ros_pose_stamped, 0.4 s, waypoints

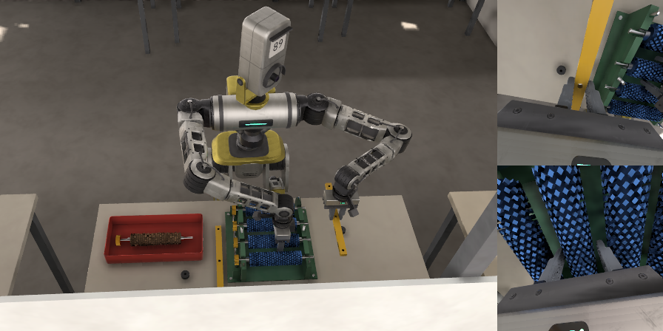R 404 63 873, 0 0 -100, -100 3 0, 58. L 377 258 966, 0 0 -100, -4 -100 0, 21. Base. Camera 1327 -186 2346, -65 9 -75, 10 99 3
right_pose: {position: {x: 0.4039, y: 0.0633, z: 0.8731}, orientation: {x: -0.695, y: 0.719, z: 0.001, w: 0.001}}
right_gripper: {position: 0.0576}
left_pose: {position: {x: 0.3767, y: 0.2581, z: 0.9660}, orientation: {x: 1.000, y: -0.018, z: 0.000, w: 0.001}}
left_gripper: {position: 0.0214}
base: {forward: 0.0000, left: 0.0000, turn_left: 0.000}

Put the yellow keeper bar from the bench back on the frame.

right_pose: {position: {x: 0.4048, y: 0.0605, z: 0.9264}, orientation: {x: -0.695, y: 0.719, z: -0.001, w: 0.000}}
left_pose: {position: {x: 0.3765, y: 0.2576, z: 0.9666}, orientation: {x: 1.000, y: -0.017, z: 0.000, w: 0.001}}
left_gripper: {position: 0.0000}
base: {forward: -0.0001, left: 0.0000, turn_left: 0.000}
